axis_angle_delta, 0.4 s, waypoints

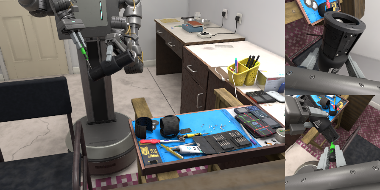R 497 -32 302, 47 34 -81, 74 -66 15, 16. L 571 98 234, 72 -24 -65, 50 -46 73, 69. Camera 1620 47 611, -88 15 -46, 18 98 -3

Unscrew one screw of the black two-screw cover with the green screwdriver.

right position: -0.1 0.2 -0.3; rotation: -0.45 -0.31 0.83 54.9; gripper: 0.0
left position: -0.1 0.0 0.2; rotation: -0.98 -0.05 -0.17 0.7; gripper: 5.0
